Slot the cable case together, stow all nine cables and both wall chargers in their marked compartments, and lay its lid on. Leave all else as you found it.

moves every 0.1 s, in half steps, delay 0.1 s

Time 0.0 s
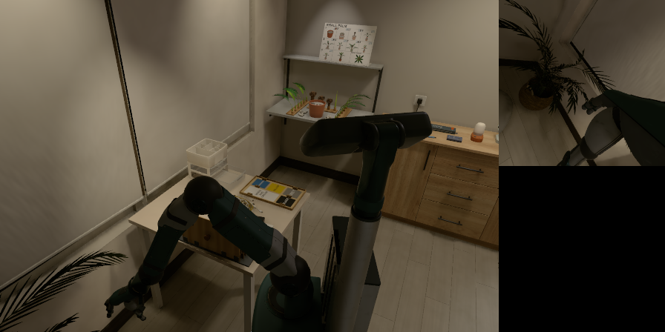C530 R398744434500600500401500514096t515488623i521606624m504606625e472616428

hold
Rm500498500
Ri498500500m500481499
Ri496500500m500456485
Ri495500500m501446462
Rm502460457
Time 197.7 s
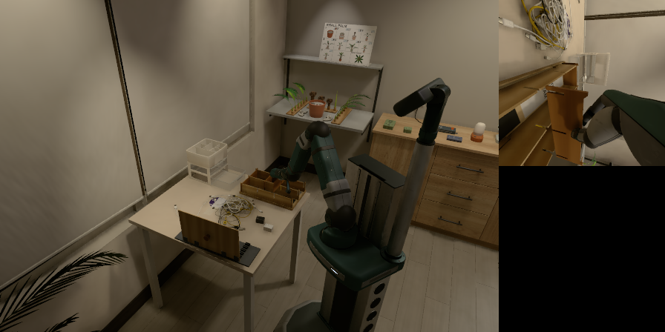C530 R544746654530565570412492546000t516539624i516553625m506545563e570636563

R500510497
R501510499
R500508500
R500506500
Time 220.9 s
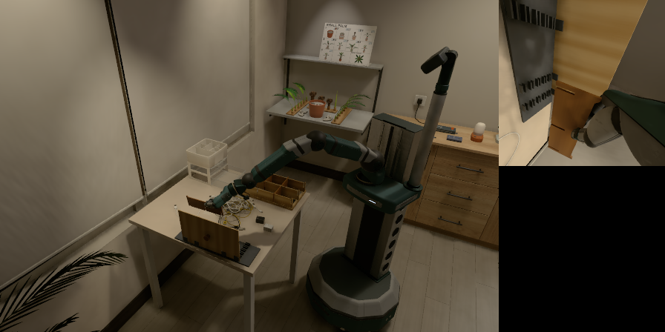C530 R450737581422545543456510411000t515539624i516553625m507544563e577663601

hold
hold
R500464500
R500426500
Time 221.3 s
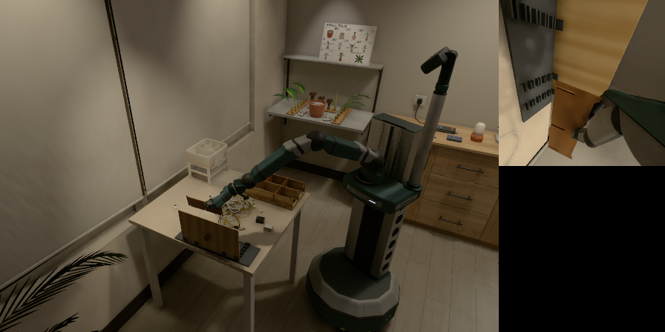C530 R450736581422546543456510411000t515539624i516553625m507545563e577663601

R500404500
R500410500
R500414500
R500418500
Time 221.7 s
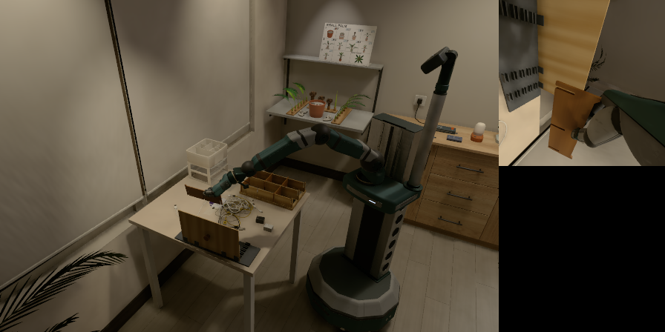C530 R450716581422545543456510411000t515539624i516553625m507545563e582653602

R500446500
hold
R498500501
hold
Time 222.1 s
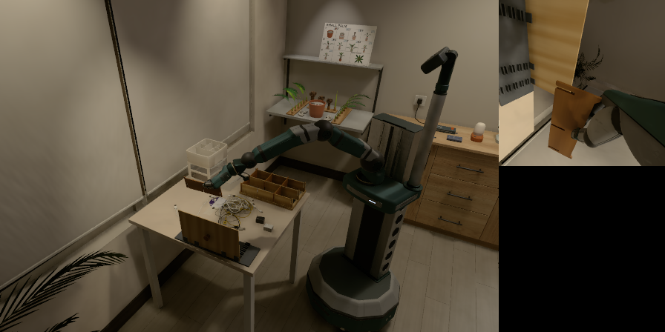C530 R450709581422546543456510411000t515539624i516553625m507545563e584651602

hold
hold
R500502500
hold
hold
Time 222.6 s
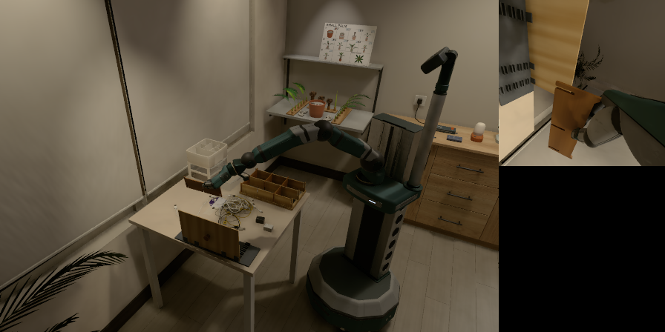C530 R450709581422545543456510411000t515539624i516553625m507545563e584651602

hold
B500500502
B498500508
Rt503512496i502488496 B496500517
B494500527
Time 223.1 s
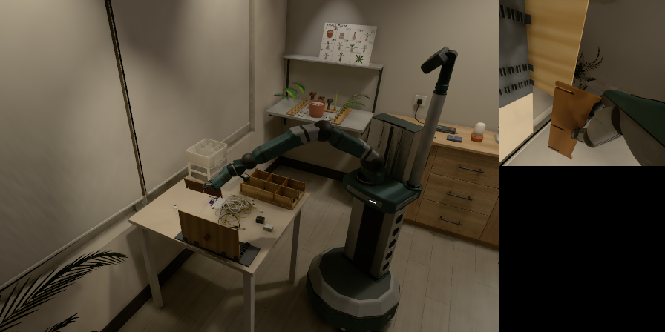C530 R452709576421546542458510410000t515539624i516553626m507545563e585651601

R502498499 B493500536
R501500497 B491500545
B490499552
R502500499 B488499560
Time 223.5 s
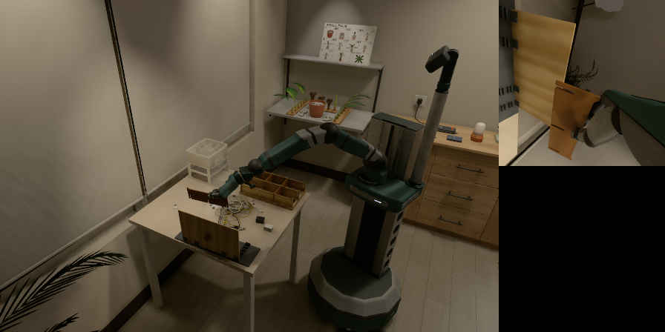C530 R462709553417546531470510405000t515539624i516553626m507545563e591651593

R502500499 B487499566
B485499571
R502498499 B484499576
R502500499500500500500 B484499581
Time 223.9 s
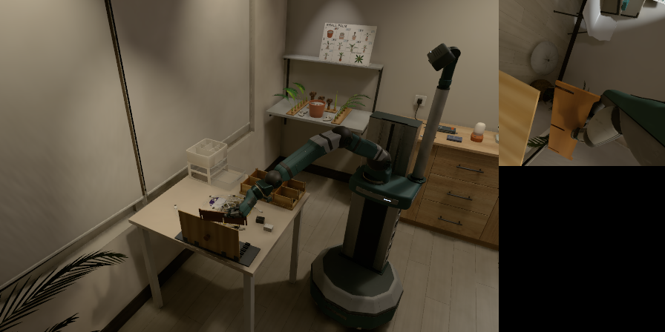C530 R486709517412546514490510401000t515539624i516553626m507545563e604651583

R502498499 B484499584
B483498586
R500500500 B482498587
B482498586
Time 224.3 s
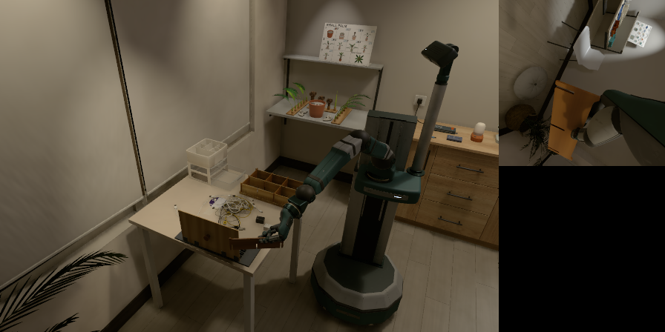C530 R518709485411546495511510401000t515539624i516553626m507545563e617651576

B483499583
B484499581
B484499579
B485499576
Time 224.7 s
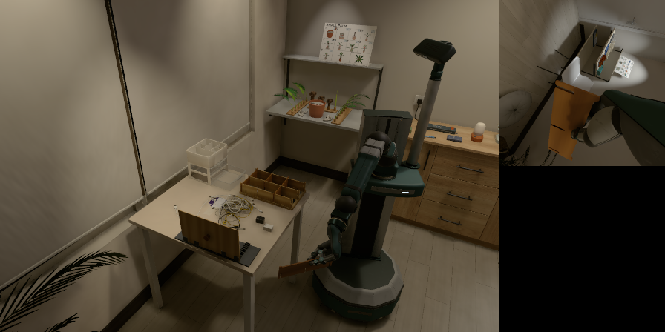C530 R566709457416546471537510408000t515539624i516553626m507545563e640651570

B486499571
B488499564
R500500500 B489499557
B490499549
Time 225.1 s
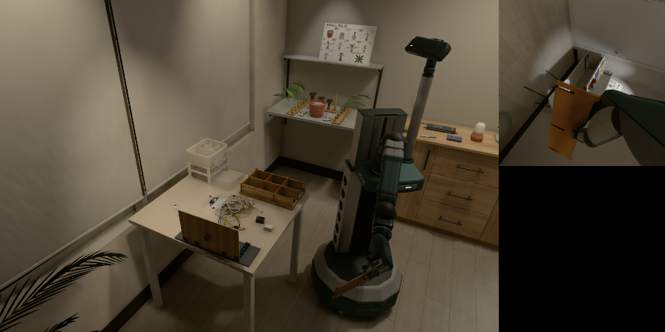C530 R603709445422546456553510416000t515539624i516553626m507545563e655651570

R498500499 B492499541
B494499532
R498500499 B496499523
B497499514
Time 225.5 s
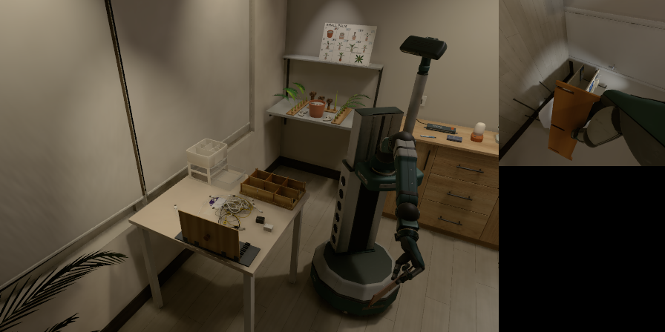C530 R623709441427546449561510422000t515539624i516553626m507545563e663651571

R496498503 B500499504
B505499496
B511499488
B518499482
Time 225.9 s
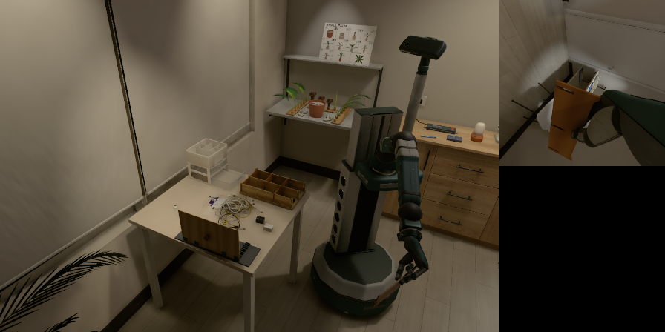C530 R621709441426545450560510421000t515539624i516553626m507545563e662651570

R501502498 B526499477
R498502499 B533499471
R499502497500500500500 B539499465
B544498458
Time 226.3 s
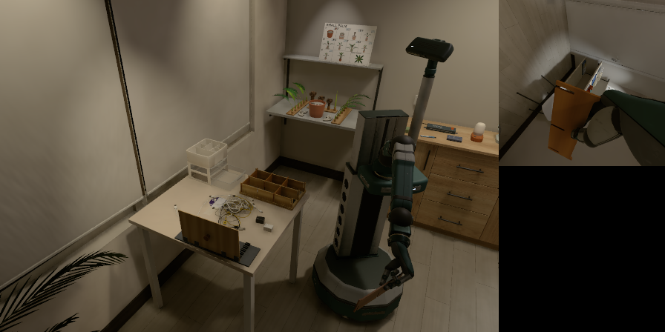C530 R603709434422545457553510416000t515539624i516553626m507545563e656651559

R497500501 B550498451
B555497445
B560497440
B564496435
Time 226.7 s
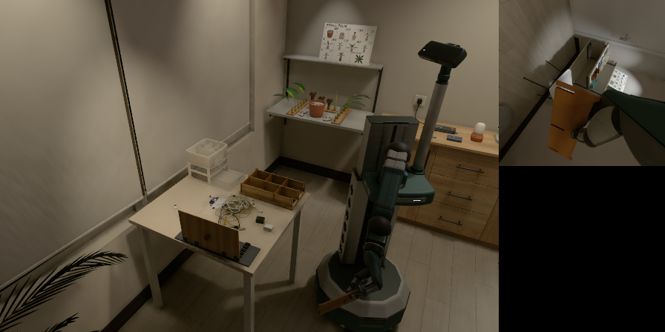C530 R571709427416545470538510408000t515539624i516553626m507545563e643651541

R498500500 B568496431
B571495428
B573495426
R498498502 B575495423
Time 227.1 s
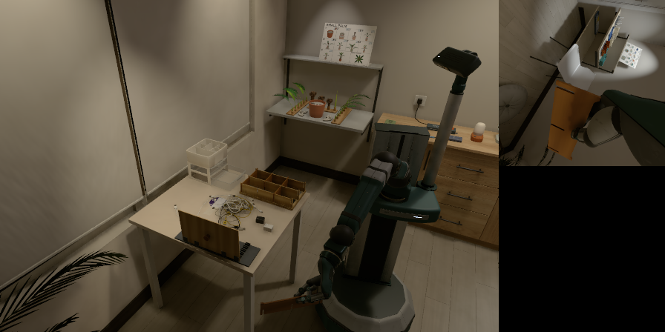C530 R533709425412545486521510403000t515539624i516553626m507545563e628651526

B576495423
R498500502 B576494421
B576494420
B575494422
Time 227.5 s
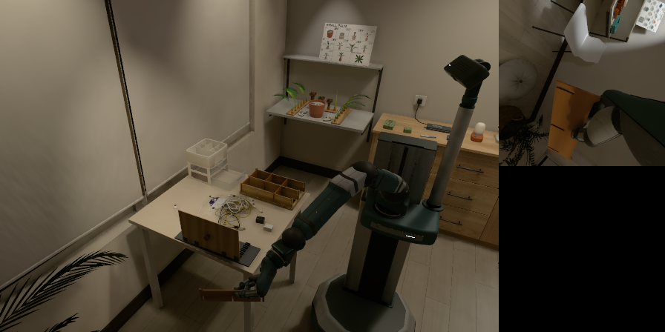C530 R486709432411545506498510401000t515539624i516553626m507545563e602651510

B574495425
B572495427
B570495430
B566495433
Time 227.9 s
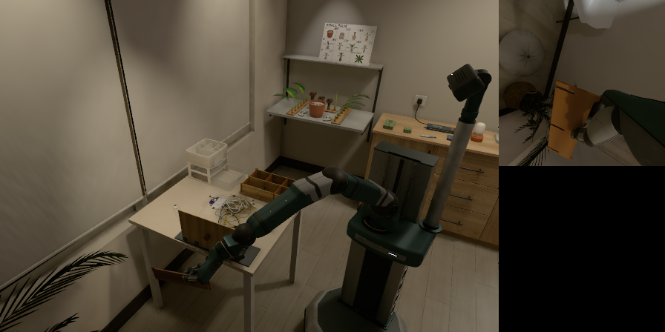C530 R439709452415545528474510404000t515539624i516553626m507545563e566651498

B562496438
R502498499 B557497443
B553497448
B548497452
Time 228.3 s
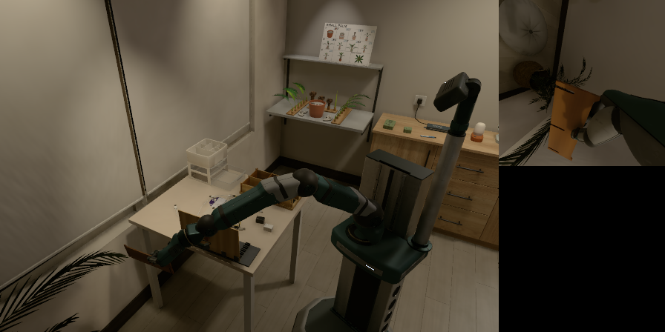C530 R413709469421545541459510409000t515539624i516553626m507545563e548651495

B541498459
B535498467
B529499474
R502498499 B522499482
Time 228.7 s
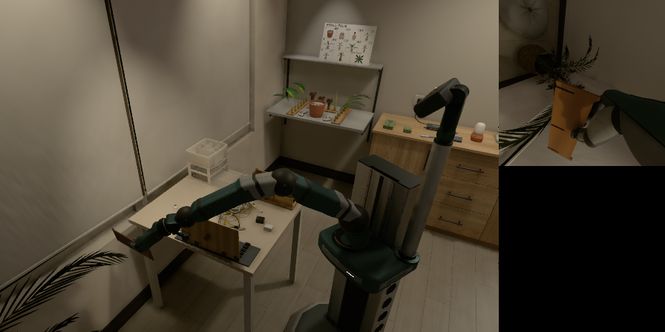C530 R392709488427545551447510416000t515539624i516553626m507545563e528651496

B515499489
R503498497 B508500493
hold
hold
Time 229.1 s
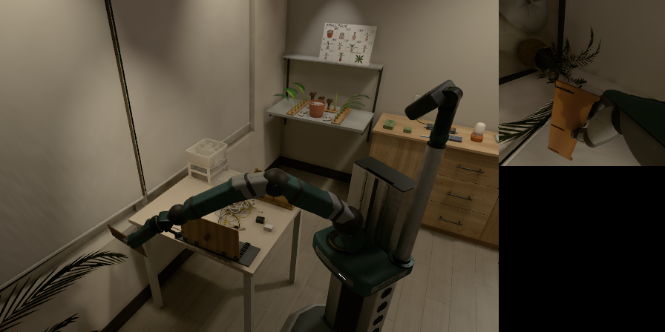C530 R388709490428545552446510416000t515539624i516553626m507545563e524651495

R501498501
hold
hold
hold
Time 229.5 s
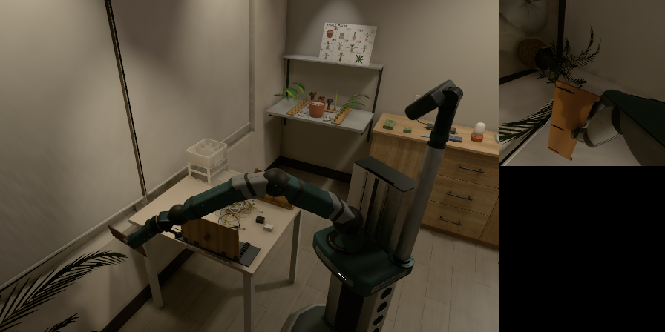C530 R388709490428545552446510416000t515539624i516553626m507545563e524651496

hold
hold
hold
R537500531500504500500
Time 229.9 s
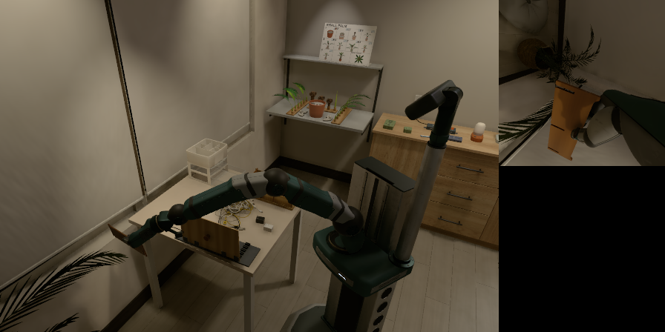C530 R388709491428545552446510417000t515539624i516553626m507545563e524651496

R574500562499508501500
R596496580499512501500
R597498582499512501500
R594500582499514501500
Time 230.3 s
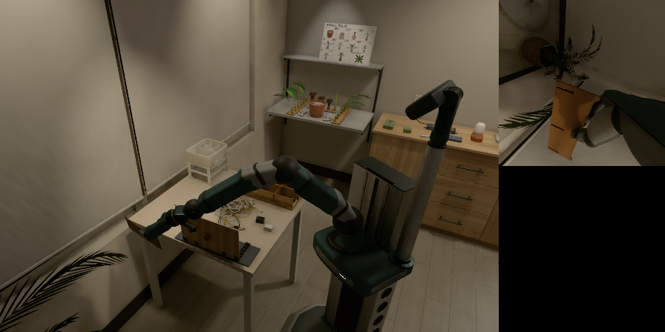C530 R405709504431545557440509420000t515539624i516553626m507545563e535638501

R594500585497514500500
R594500587499516499500
R593500586500516500500
R594500585499516501500
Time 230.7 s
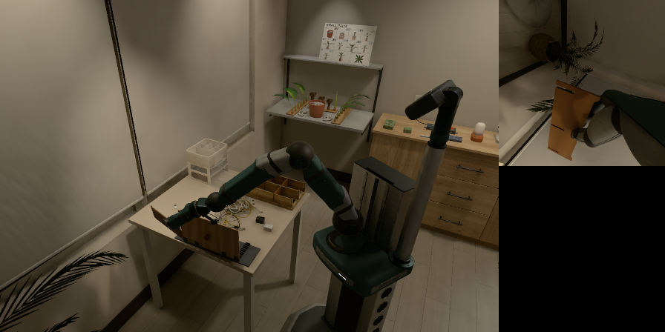C530 R425709521437545563432507427000t515539624i516553626m507545563e547628505

R596500586499518501500
R596500586500518500500
R593498586500520500500
R593498586499520501500
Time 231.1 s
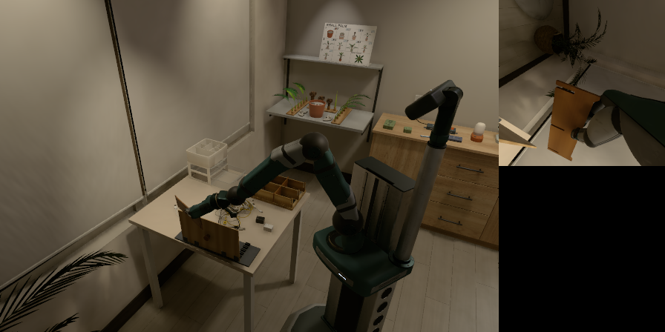C530 R442709535443545569425506434000t515539624i516553626m507545563e556623508

R593500586499522501500
R594500587500522500500
R594500587500524500500
R596500586499524501500
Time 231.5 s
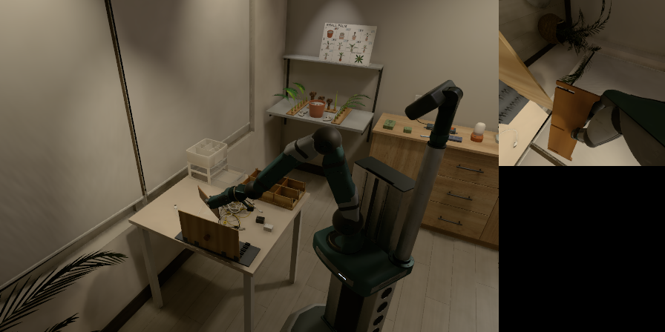C530 R463709553454545576415504447000t515539624i516553626m507545563e569618511

R596500586499526501500
R594498587500526500500
R595498589500526500500
R597500588501528501500
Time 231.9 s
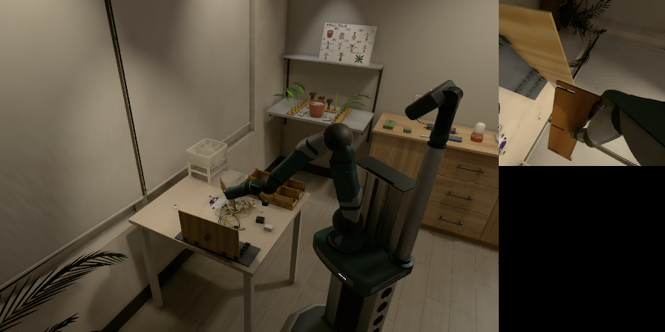C530 R480709568466546582408503460000t515539624i516553626m507545563e576616511

R597500588500528503500
R594498587500530503500
R594500587500530500500
R597502588500530500500
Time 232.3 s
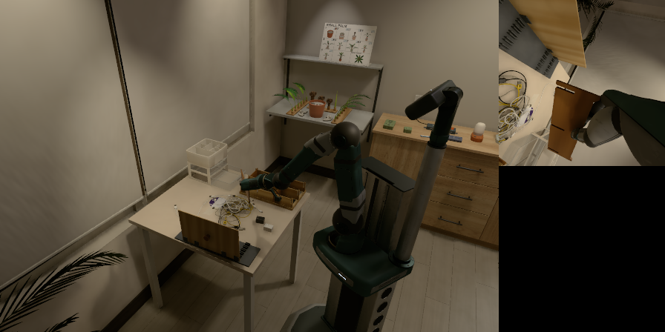C530 R499709584481545587402501478000t515539624i516553626m507545563e582615511

R597502588501530501500
R596510586501530501500
R593520583501530501500
R590530580500528500500
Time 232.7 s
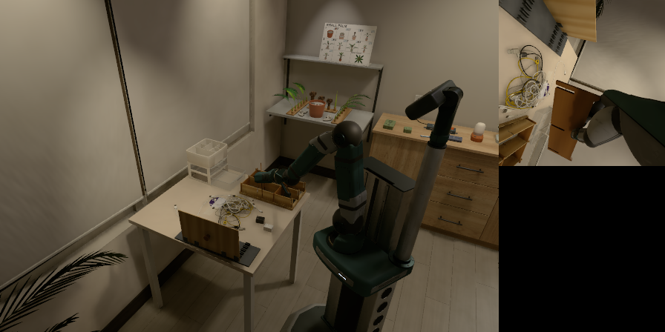C530 R520712602501545589400500501000t515539624i516553626m507545563e584615515

R587538577500528500500
R585546574501526501500
R583552573501526501500
R582556571501524501500
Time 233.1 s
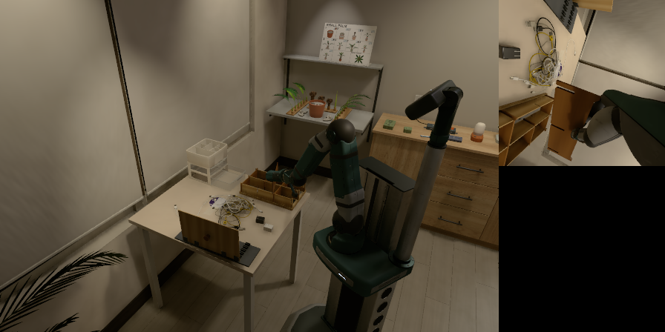C530 R535719615514545588401499517000t515539624i516553626m507545563e581617523

R581556570501524501500
R579556568501522501500
R579556568501522501500
R579556568501522501500
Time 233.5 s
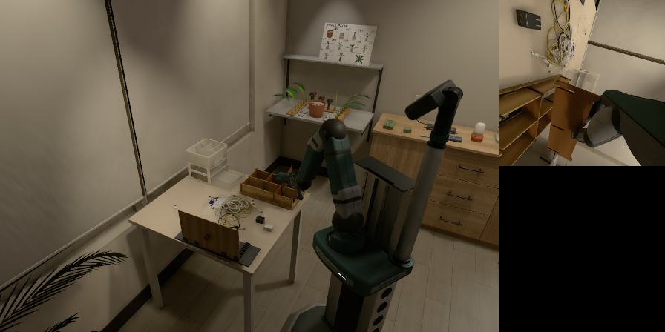C530 R551731629528545585405498532000t515539624i516553626m507545563e579623539

R575556567501520501500
R564556555500516500500
R549552542500512500500
R529534522
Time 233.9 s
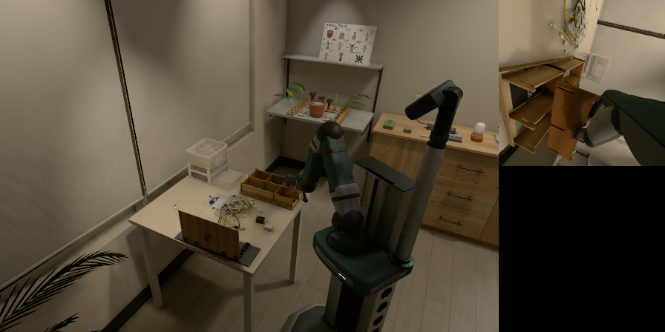C530 R564742640538546581410497544000t515539624i516553626m507545563e580632554

hold
hold
hold
R501500501500500500500
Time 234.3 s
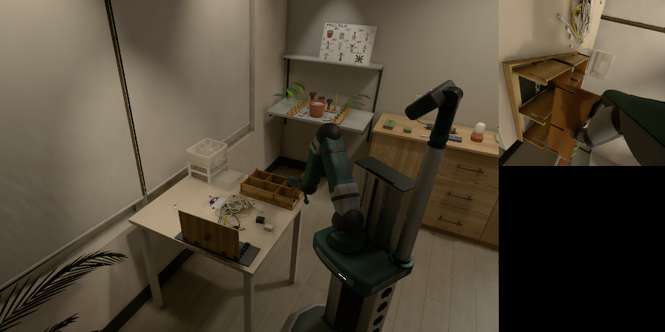C530 R567745642539545580411497545000t515539624i516553626m507545563e580636558

hold
hold
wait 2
B498500500
B493500500
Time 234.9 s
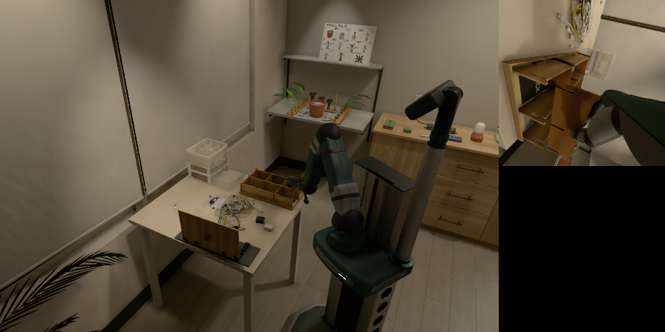C530 R567745642539545580411497545000t515539624i516553626m507545563e580636558

R501500501 B490500500
hold
hold
hold
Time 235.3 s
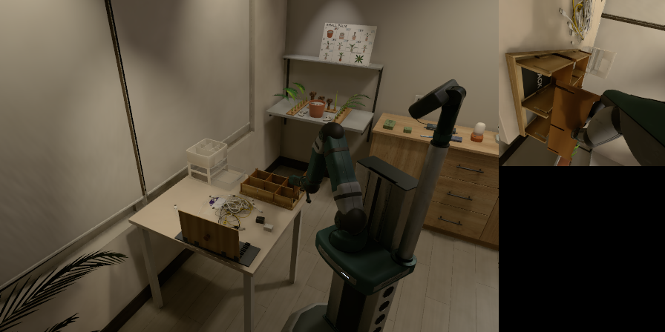C530 R570745644539545580411497545000t515539624i516553626m507545563e583636560

hold
hold
hold
hold
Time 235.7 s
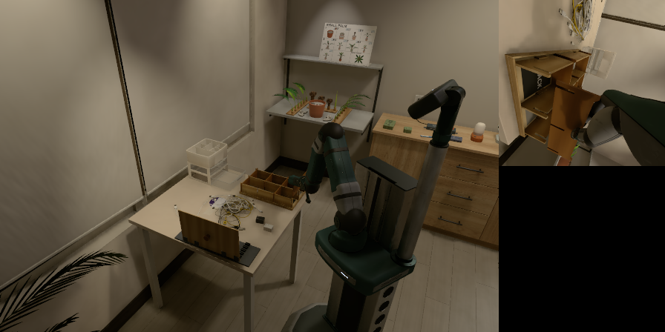C530 R569745644539545580411497545000t515539624i516553626m507545563e583636560

R493500493500498503500
R485498487501498504500
R486498488
hold
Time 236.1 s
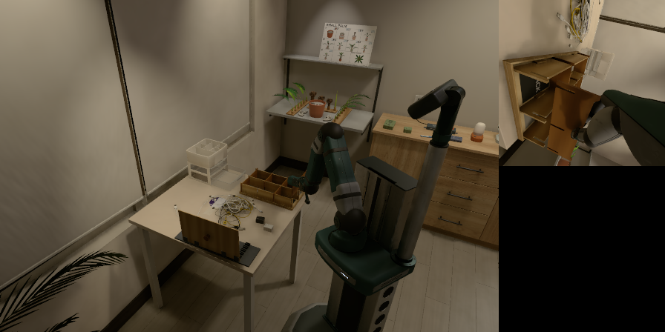C530 R567745642538546581411495544000t515539624i516553626m507545563e582636559

hold
hold
R497508497
R497514494501500501500
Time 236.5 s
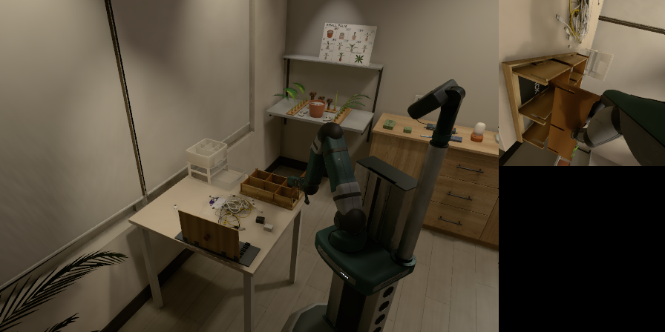C530 R567745642538546581411495544000t515539624i516553626m507545563e582636559

R497516494
R497514497
R499512499
R500508500500500500500
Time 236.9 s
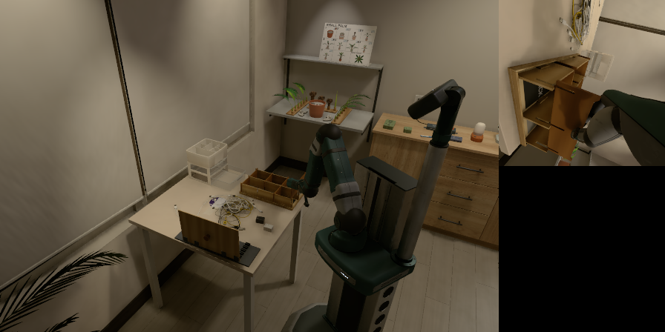C530 R567748641537546581410494544000t515539624i516553626m507545563e581638561

R500508500
R501506499
R501508499
R500508500
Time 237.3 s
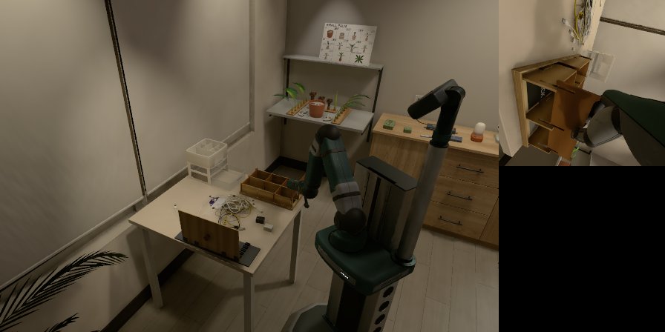C530 R567750641537546581410494544000t515539624i516553626m507545563e581639563

hold
hold
hold
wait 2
R500508500
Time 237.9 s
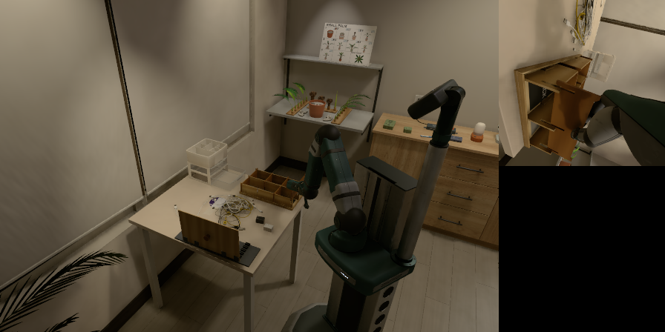C530 R567751641537546581410494544000t515539624i516553626m507545563e581640563

R501518499
R500520500
R501518501
R503514503
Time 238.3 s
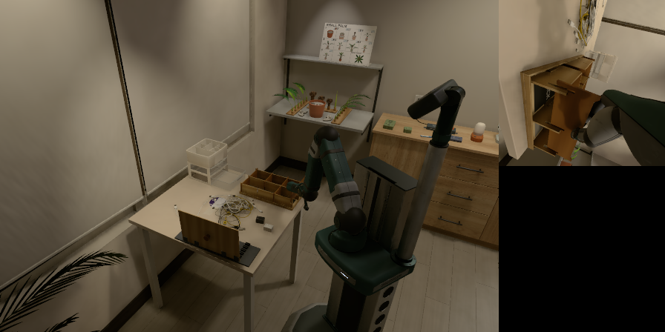C530 R567754641537546581411494544000t515539624i516553626m507545563e580643566

R503514503
R501510504500500500500
R501508501
R500506500
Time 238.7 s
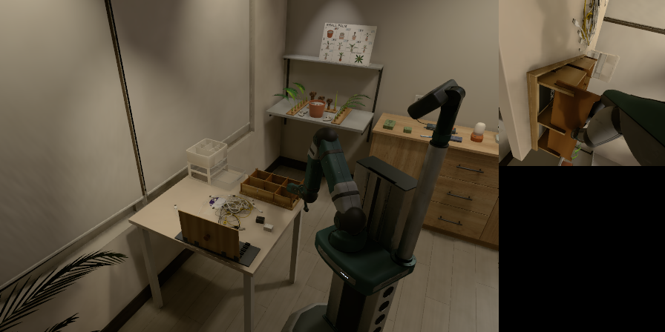C530 R567756642537546581411494545000t515539624i516553626m507545563e580644567

R497506497
R499506499
R501508501
R501508501
